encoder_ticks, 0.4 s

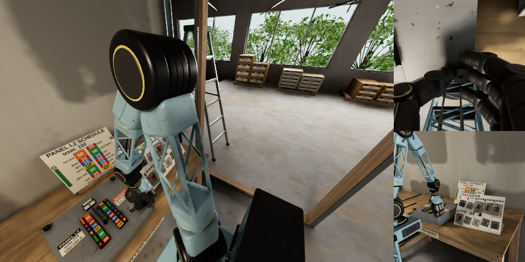R joints 29 11 27 145 -12 26 100, 423 -26 116, 0 0 -100, -5 -100 0, 19, tips 0 -20 176, 30 12 176, 0 22 178, -30 12 176. Torso joints 526. Base. Camera -13 129 835, 44 -70 -56, -84 -54 0
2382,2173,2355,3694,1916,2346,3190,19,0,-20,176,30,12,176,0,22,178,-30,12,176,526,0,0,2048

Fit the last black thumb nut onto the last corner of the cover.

2302,2170,2270,3690,1953,2345,3620,4,0,-14,174,30,13,177,0,12,175,-30,13,176,525,0,0,2048
